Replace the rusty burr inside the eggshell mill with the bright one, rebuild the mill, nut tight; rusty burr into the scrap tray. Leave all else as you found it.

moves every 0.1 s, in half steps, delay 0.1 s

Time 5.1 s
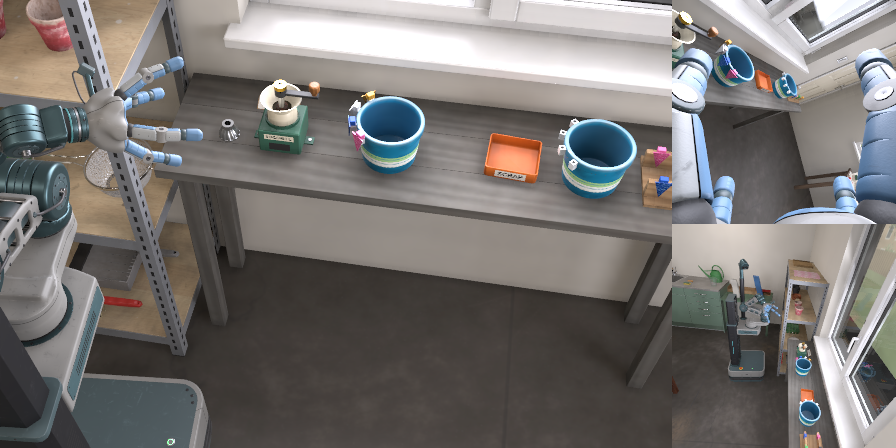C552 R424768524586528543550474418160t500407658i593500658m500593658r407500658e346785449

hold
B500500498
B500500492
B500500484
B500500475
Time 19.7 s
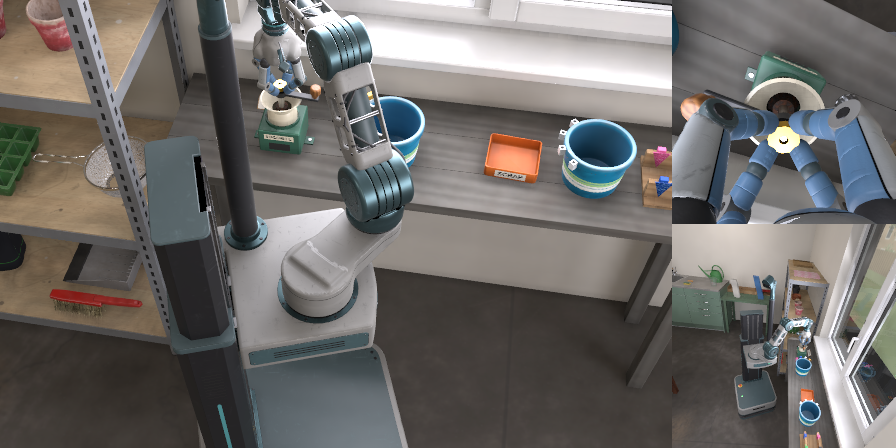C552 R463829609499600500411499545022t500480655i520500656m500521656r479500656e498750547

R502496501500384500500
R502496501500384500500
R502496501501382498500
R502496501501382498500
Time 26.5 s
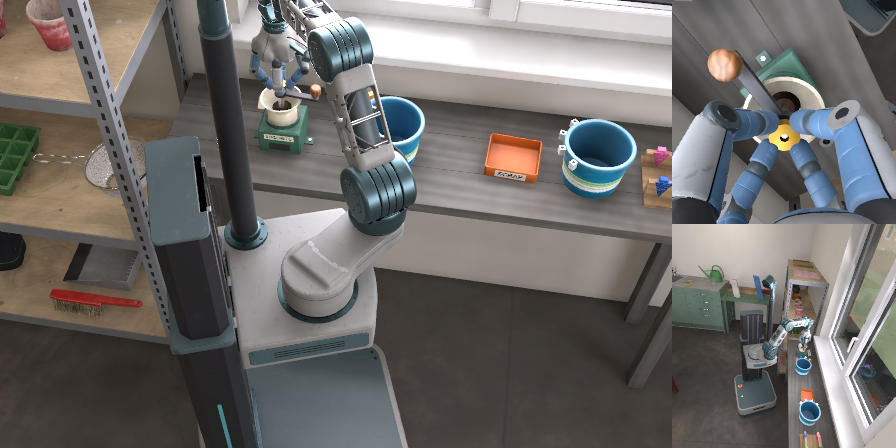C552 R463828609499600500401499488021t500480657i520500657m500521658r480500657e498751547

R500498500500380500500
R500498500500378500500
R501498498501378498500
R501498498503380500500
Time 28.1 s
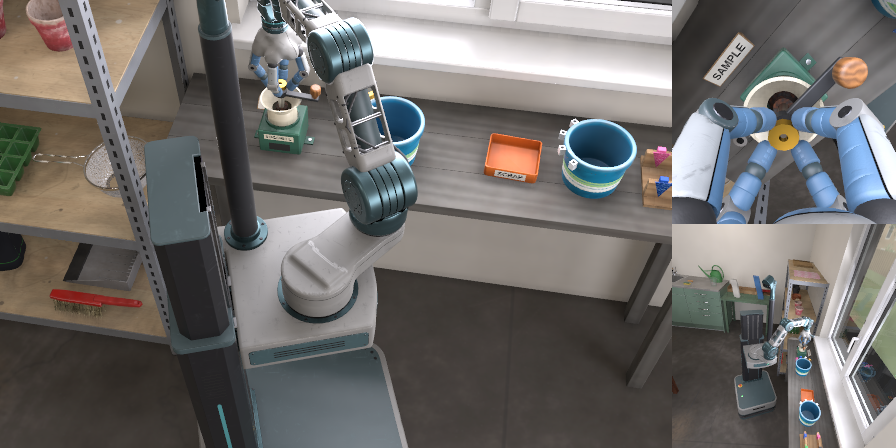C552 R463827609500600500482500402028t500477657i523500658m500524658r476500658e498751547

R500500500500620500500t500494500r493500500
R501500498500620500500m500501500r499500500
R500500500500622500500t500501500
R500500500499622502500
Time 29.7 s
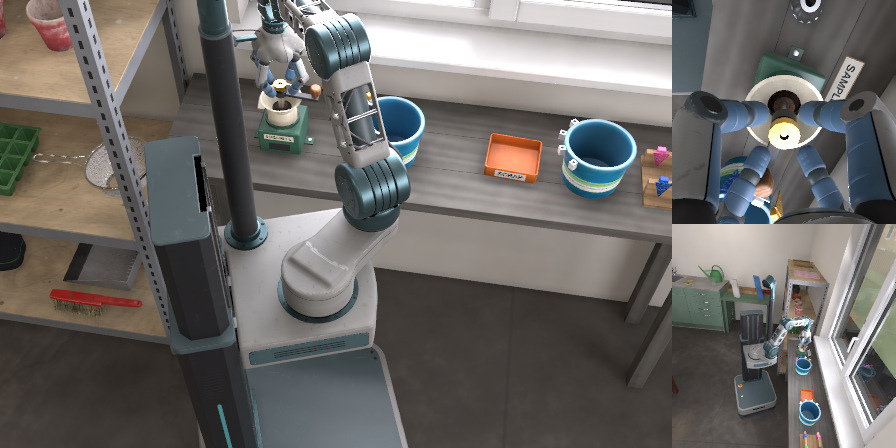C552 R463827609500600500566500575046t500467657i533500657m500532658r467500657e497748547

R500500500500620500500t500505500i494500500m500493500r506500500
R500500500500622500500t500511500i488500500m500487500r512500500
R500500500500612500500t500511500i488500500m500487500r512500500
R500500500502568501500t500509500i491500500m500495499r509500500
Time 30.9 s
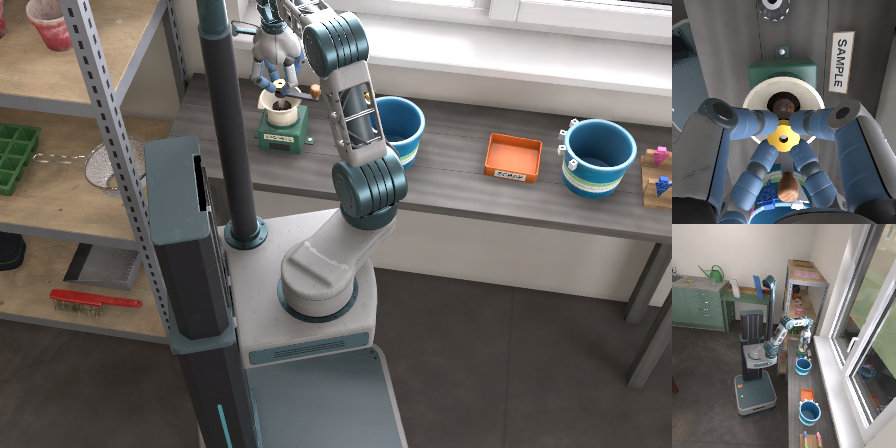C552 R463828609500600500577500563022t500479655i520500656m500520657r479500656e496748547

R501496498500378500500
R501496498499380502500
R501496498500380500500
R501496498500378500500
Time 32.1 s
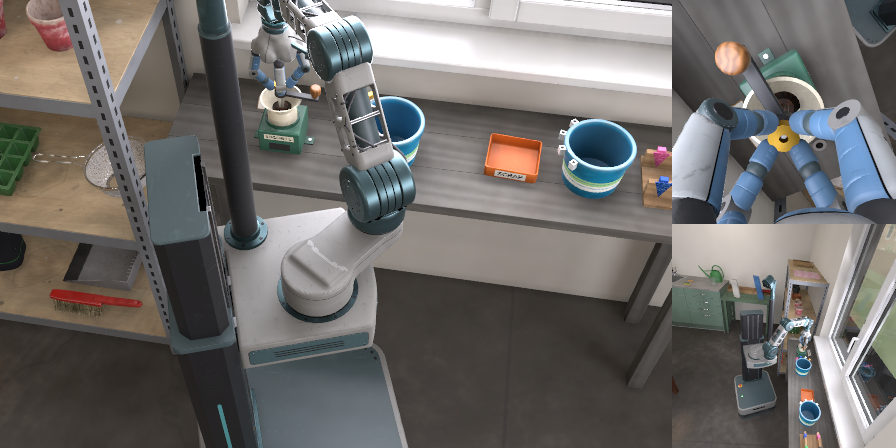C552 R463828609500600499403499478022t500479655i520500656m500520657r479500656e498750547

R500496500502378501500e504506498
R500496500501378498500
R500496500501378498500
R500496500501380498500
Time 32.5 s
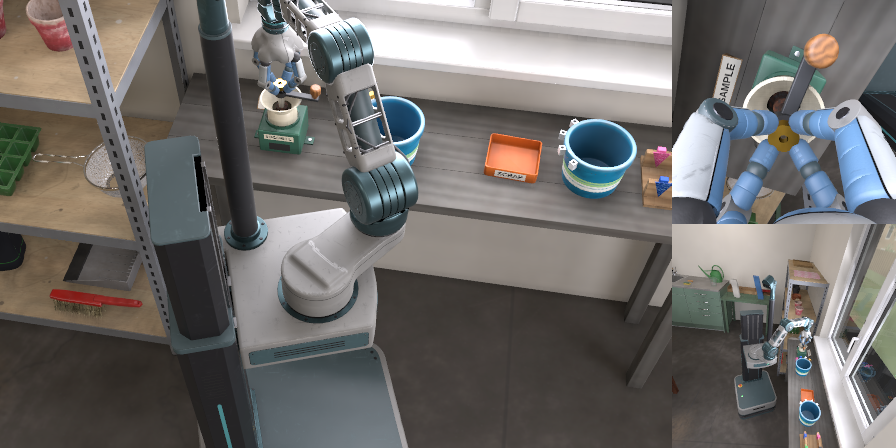C552 R463828609500600500456500410022t500479655i520500656m500520657r479500656e498751547

R500496500502388501500
R500496500502428501500
hold
hold
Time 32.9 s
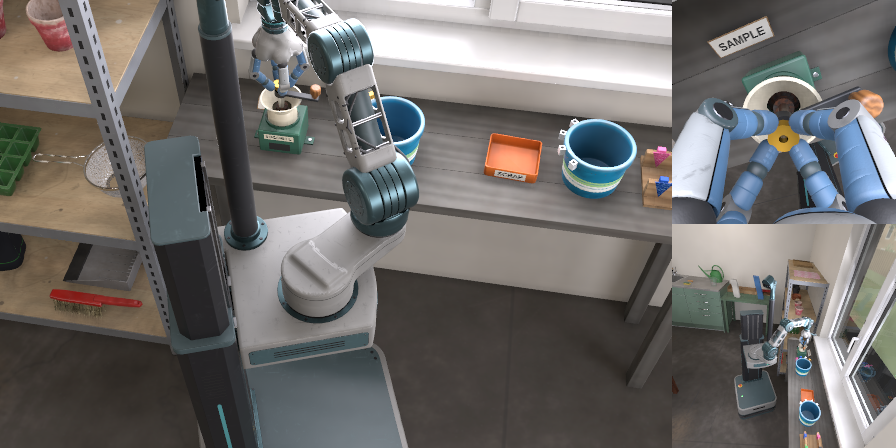C552 R463828609500600500529500404022t500479655i520500656m500520657r479500656e498752547

R500496500500500500500
hold
hold
R500496500502504501500t500522487i464500474m500463474r536500474
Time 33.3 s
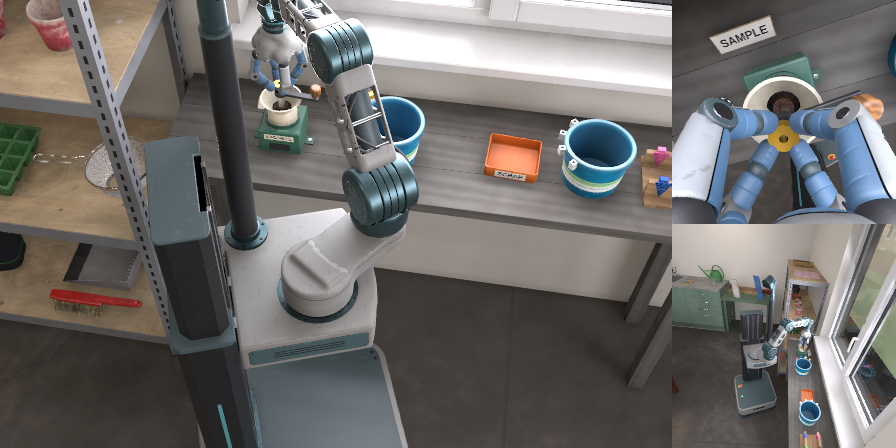C552 R463828609500600499531499405022t500479655i520500656m500520657r479500656e498752547

R500496500502514501500t500508496i487500493m500486493r514500493
R500496500500554500500t500499500i501500500m500501500r499500500
R500496500500596500500t500497500i503500500m500503500r497500500
R500498500500616500500t500496500i504500500m500504500r496500500
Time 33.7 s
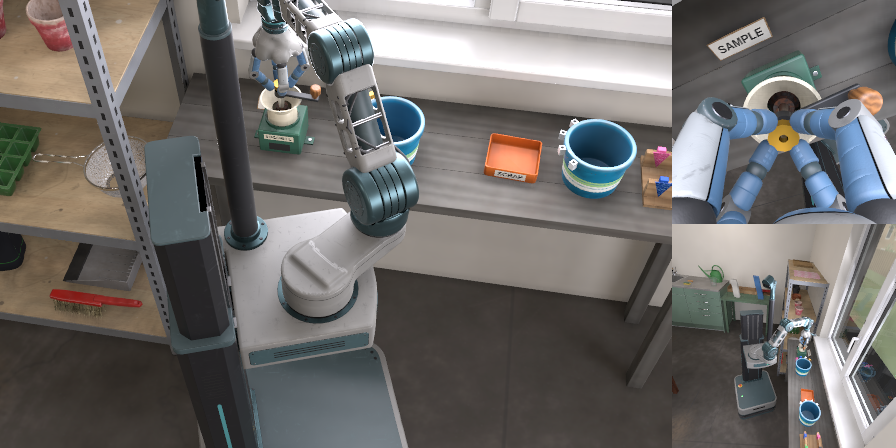C552 R463828609500600500514500401025t500478656i522500657m500522657r478500657e498751547

R500498500500620500500t500490501i510500500m500510500r491500500e500502500
R500500500500622500500t500492501m500510500r491500500
R501502498498622499500t500495501m500506500r494500500
R501502498498622499500i502500500
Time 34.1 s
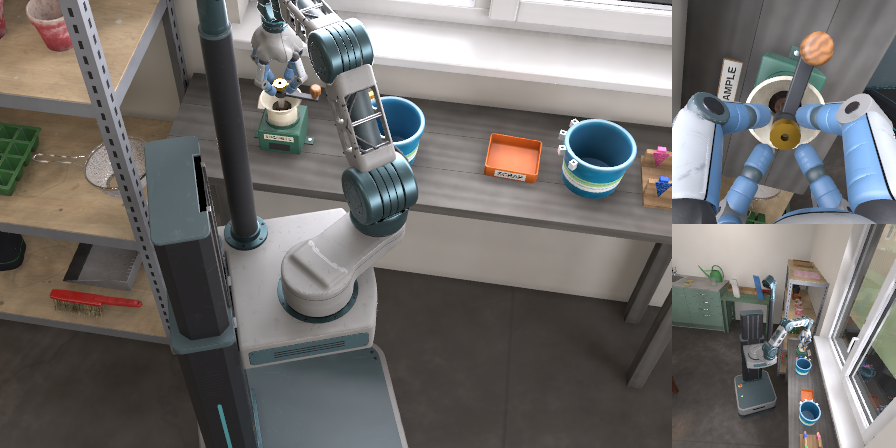C552 R463827610500600501433500426043t500469657i530500657m500531657r470500657e498751547

R500500500500620500500
R501498498500620500500
R500498497499622502500
R500500500499622502500
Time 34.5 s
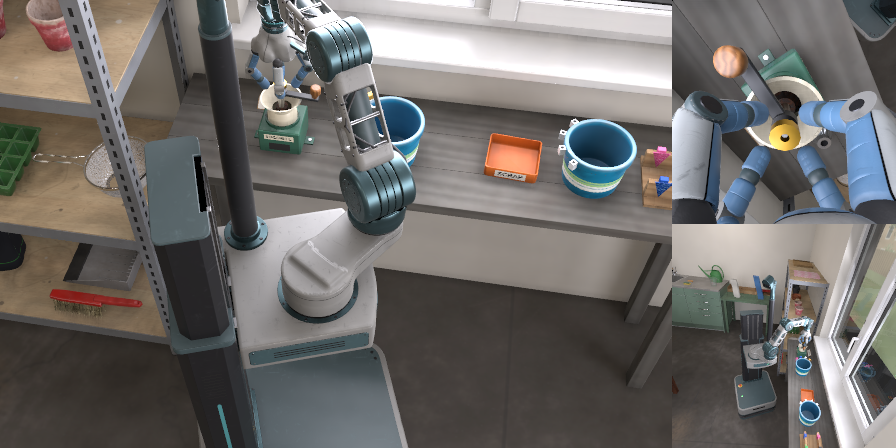C552 R463827609500600500400500506046t500468657i532500657m500533657r467500657e498750546

R502500501500620500500
R500500500500620500500
R498500499500620500500
R500500500499620502500
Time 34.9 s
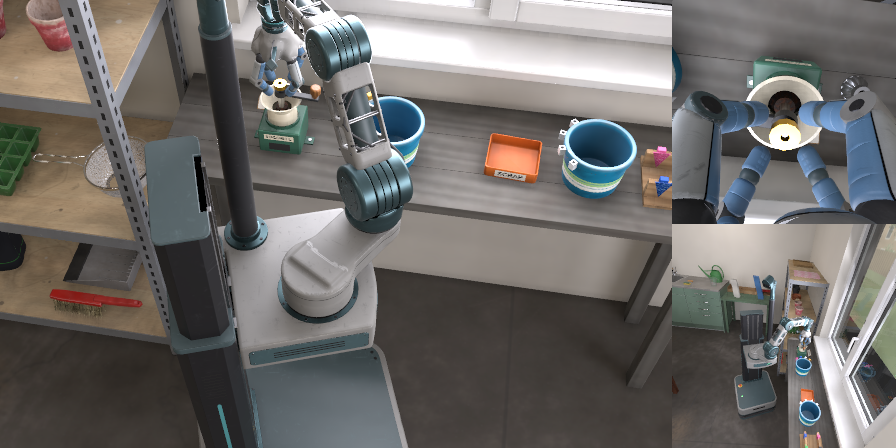C552 R463827609500600500442500581046t500468657i532500657m500533657r467500657e497749546

R500500500499622502500e503504502
R500500500500622500500
R501500498500620500500
R500498500500620500500
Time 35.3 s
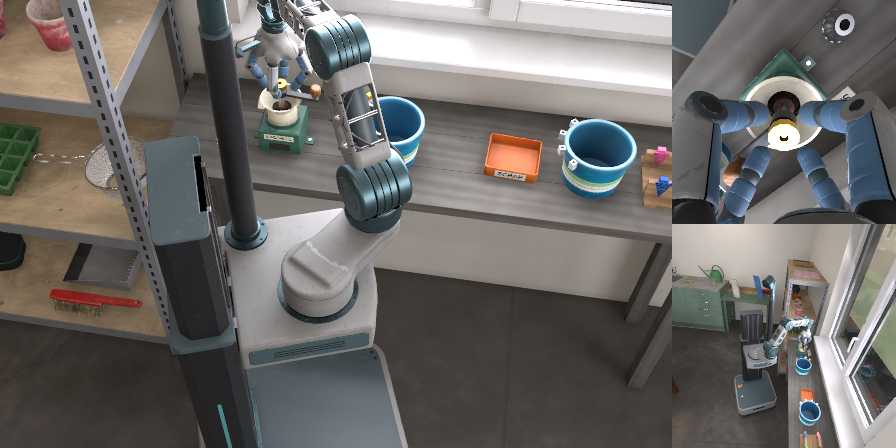C552 R463827609500600500527500596046t500468657i532500657m500533657r467500657e497749547

R500500500500622500500
R500500500500622500500
R500500500500620500500t500505500i495500500m500495500r505500500
R501498498500620500500t500511500i489500500m500488500r511500500
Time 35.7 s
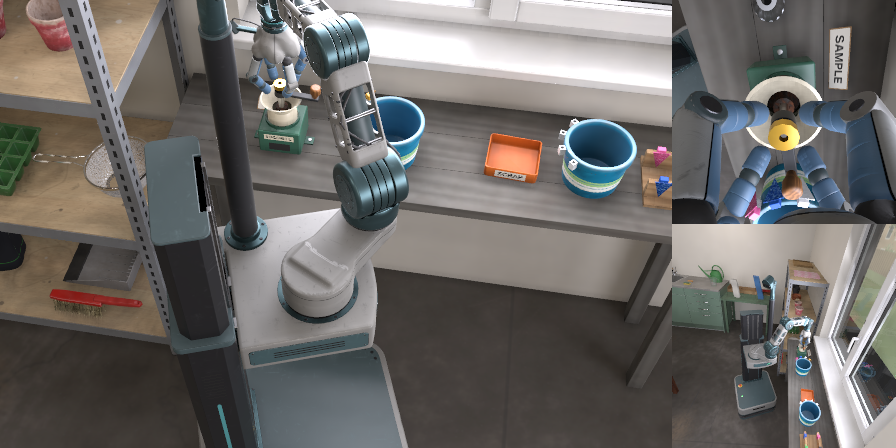C552 R463827609500600500592500539046t500468657i532500657m500533657r467500657e496748547

R501498498500612500500t500511500i489500500r511500500
R500500500502568501500t500511500i489500500m500488500r511500500
R500500500500514500500t500502499i495500498m500495498r504500498
R501500498500450500500t500514491i477500486m500477486r522500487
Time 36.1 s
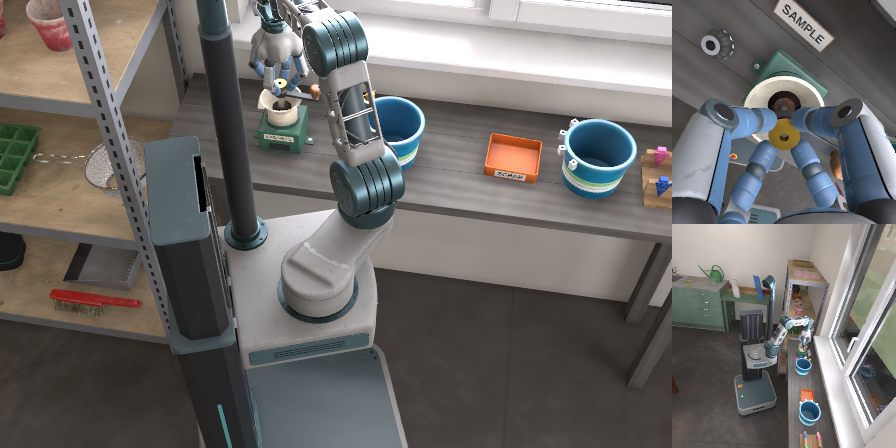C552 R463827609500600500595500467026t500478658i523500658m500523658r477500658e496747546

R500502500500402500500t500526482i461500471m500461470r538500471
R500498500500382500500t500528481i459500468m500459468r540500469
R500498500500380500500t500529480i457500464m500457464r543500465
R500496500500378500500
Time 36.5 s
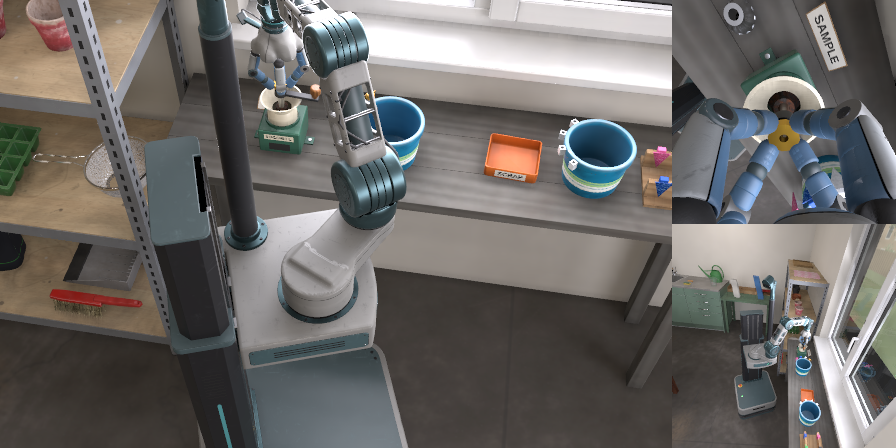C552 R463828609500600500597500524022t500479656i521500656m500520656r479500656e496748547

R500496500500378500500
R500496500500378500500
R500496500500378500500
R500496500500378500500
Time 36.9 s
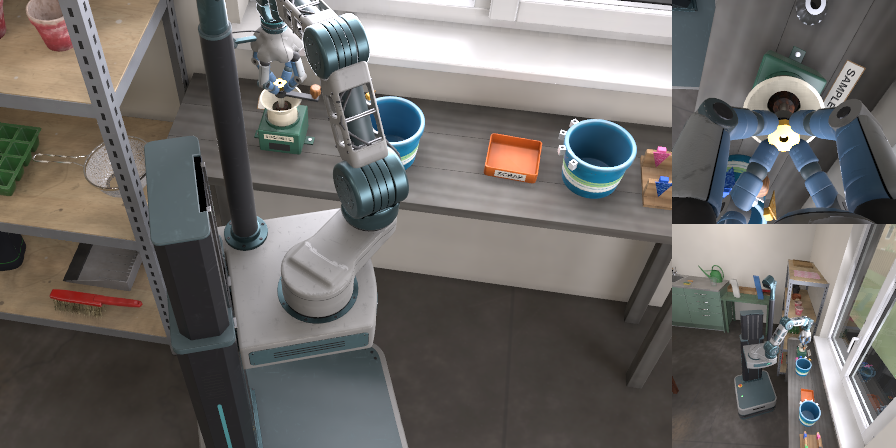C552 R463827609500600500542500591022t500479655i520500656m500520656r480500656e496748547

R500496500500380500500
R500496500500380500500e507510500
R500496500500378500500
R501496498500378500500
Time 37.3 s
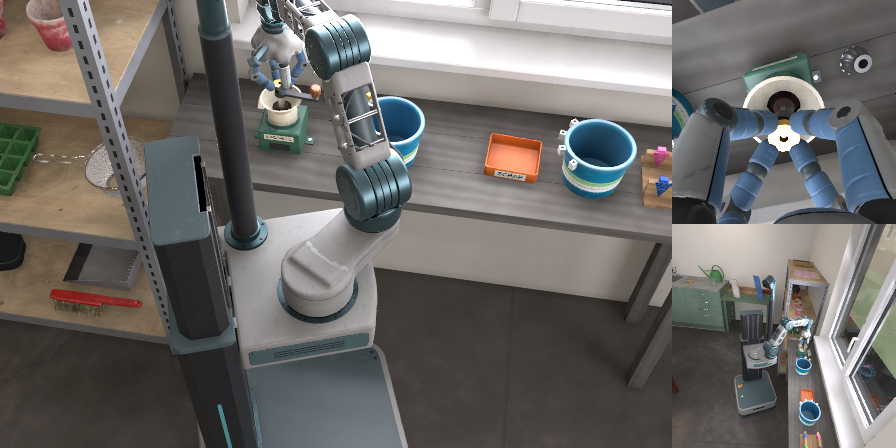C552 R463827609500600500456500590022t500479655i520500656m500520656r480500656e497750546

R500496500500380500500
R500496500500380500500
R500496500500378500500
R500496500501378498500
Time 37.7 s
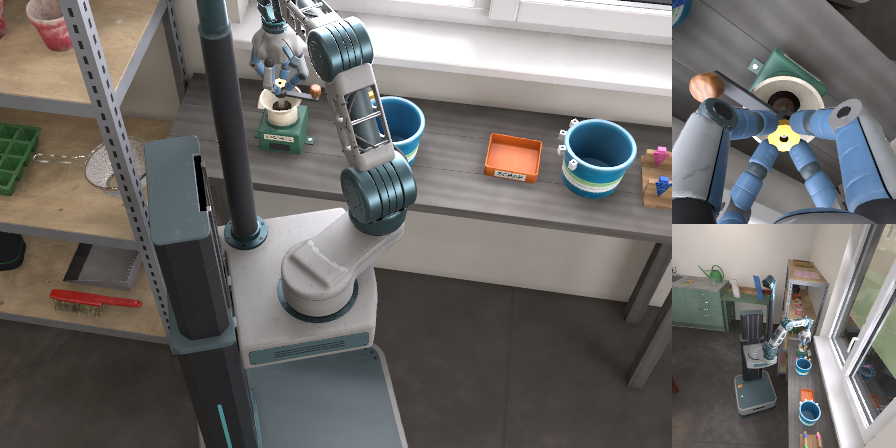C552 R463827609499600500402499522022t500479655i520500656m500520656r480500656e498750547

R500496500501380498500
R500496500501380498500
R500496500501378498500
R500496500501378498500
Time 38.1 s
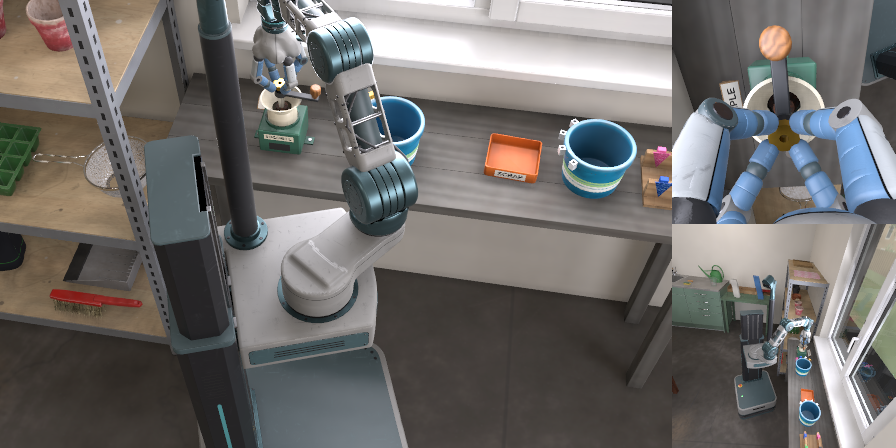C552 R463827609500600500422500438022t500480655i520500656m500520656r480500656e498751547

R500496500500378500500
R500496500500380500500
R500496500502388501500
R500496500502428501500
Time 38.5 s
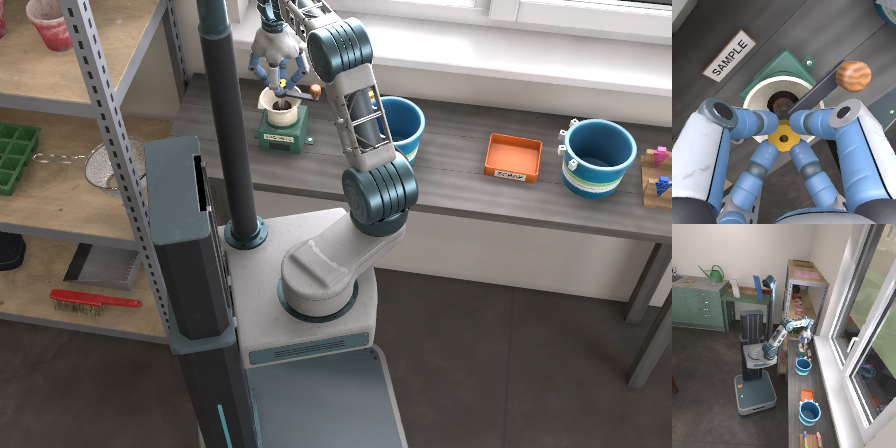C552 R463827609500600499499499400022t500480655i520500656m500520656r480500656e498751547

Rt500528482m500457464
R500496500501496498500
Rt500524486i462500472m500462471r537500472
R500496500502500501500t500519490i469499479m500468478r531499479
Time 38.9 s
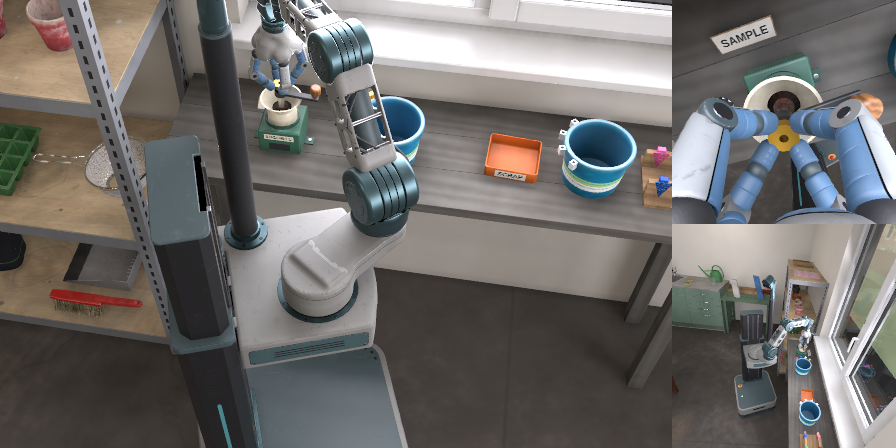C552 R463827609500600500531500405022t500480655i520500656m500520656r480500656e498751547

hold
Rt500521488i466499476m500466475r533499476
Rt500517491i471500482m500471482r528500482
R500498500500504500500t500506497i490500495m500489495r510500495
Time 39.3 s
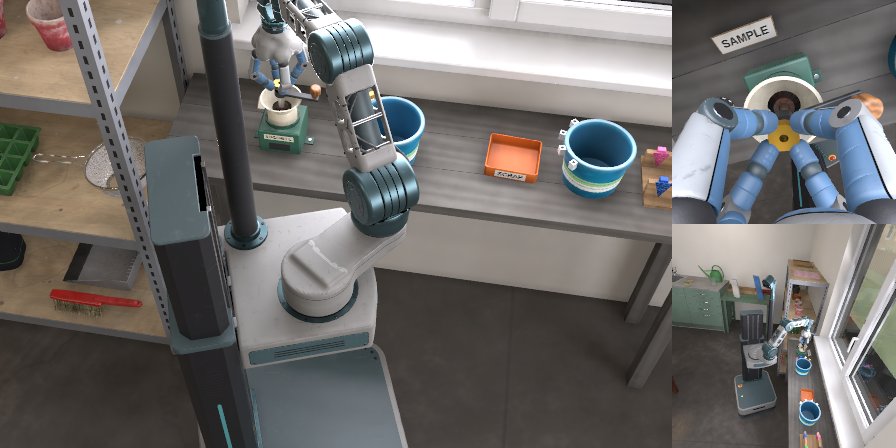C552 R463827609500600500531500405022t500479656i521500656m500521656r479500656e498751547

R500498500500514500500t500499500i501500500m500501500r499500500
R500498500500554500500t500497500i503500500m500503500r497500500
R501498498500596500500t500495500i504500500m500504500r495500500
R501500498500616500500t500491501i509500500m500509500r491500500e500504500
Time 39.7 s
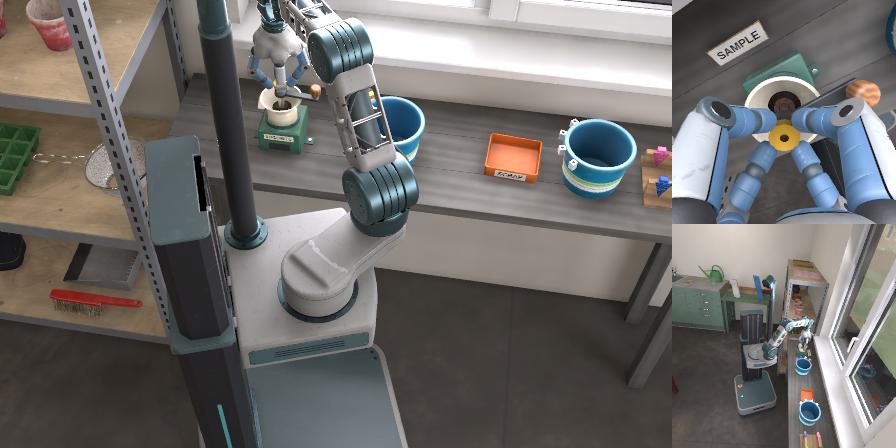C552 R463827609500600500504500400028t500476656i524500657m500524657r476500656e498751547

R500502500500620500500r492500501
R500502500500622500500i506500501
R500500500499622502500t500498501
R501500498499622502500
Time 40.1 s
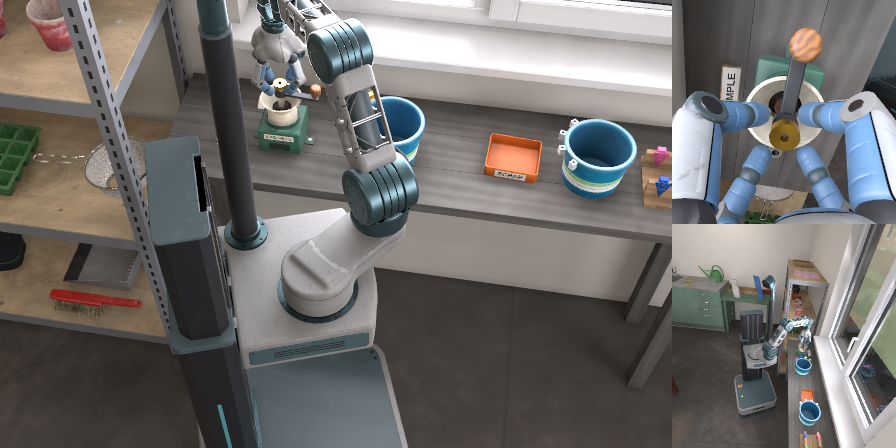C552 R463827609500600501425500434044t500468657i532500657m500532657r468500657e498751546

R501500498497620500500
R498500499498620499500
R500500500500620500500
R500498500500620500500
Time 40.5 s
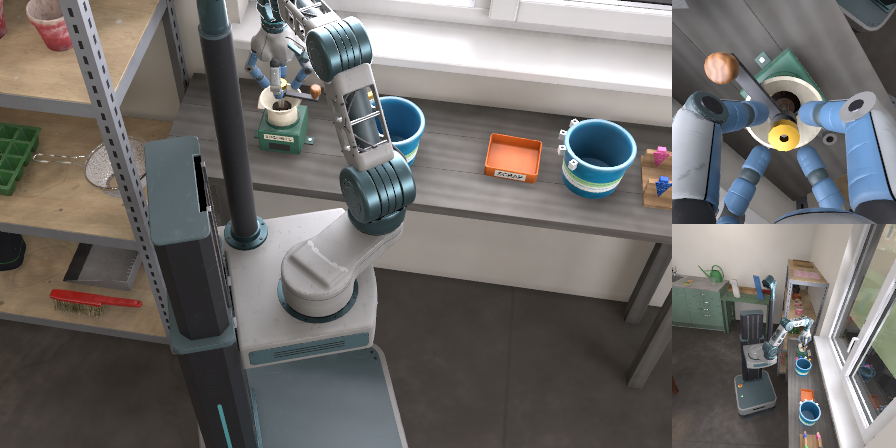C552 R463827609500600500401500517046t500467658i532500657m500532657r468500657e498750547

R500498500499620502500
R500500500499622502500
R501500498500622500500
R501500498500620500500
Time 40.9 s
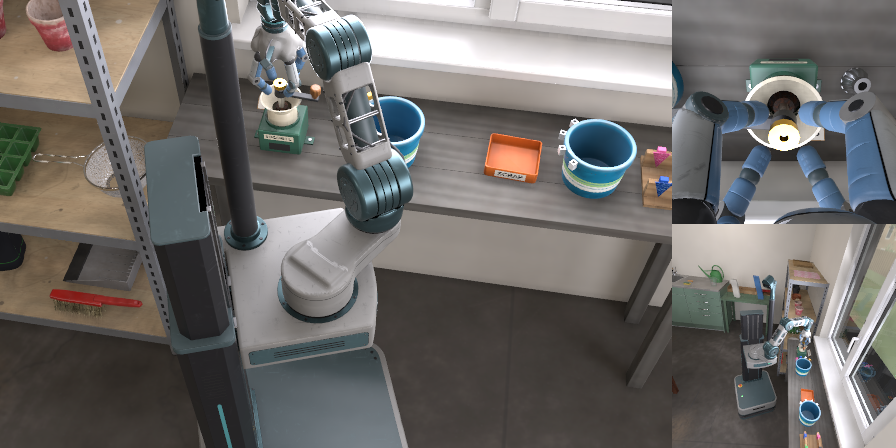C552 R463827609500600500451500587046t500467658i532500657m500532657r468500657e497749547

R500500500500620500500
R502500501500620500500
R500500500500620500500e502504501
R500500500500622500500
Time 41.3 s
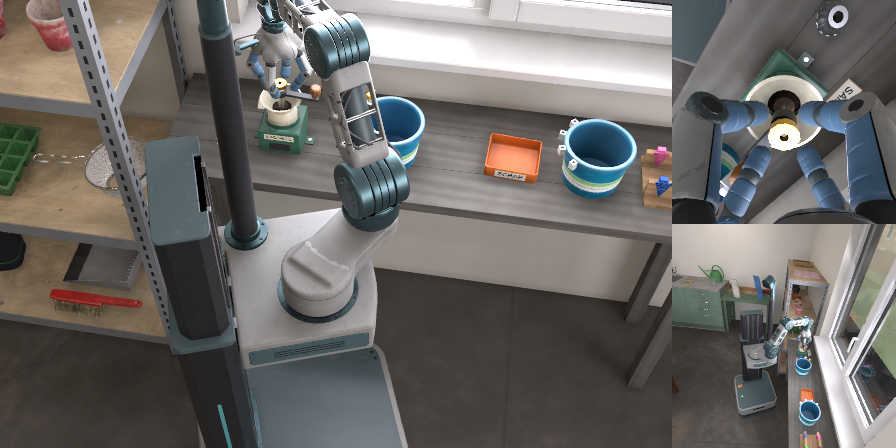C552 R463827609500600500537500593046t500467658i532500657m500532657r468500657e497748547

R501498498500622503500
R498498499502620501500
R500500500500620500500
R500500500500620500500
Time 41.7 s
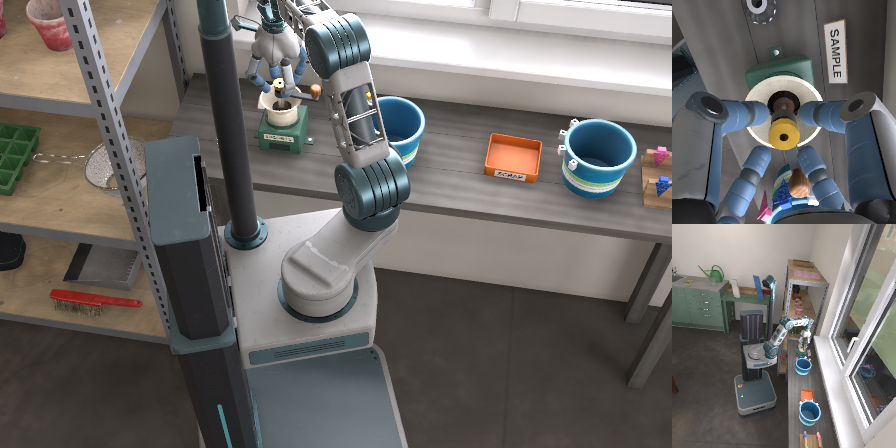C552 R463827609500600500596500529046t500467658i532500657m500532657r468500657e497748546

R500500500499622502500t500506500i494500500m500495500r505500500
R500498500500622500500t500512500i488500500m500489500r511500500
R500500500500612500500t500512500i488500500m500489500r511500500
R498500499500566500500t500506500i489500500m500489500r511500500
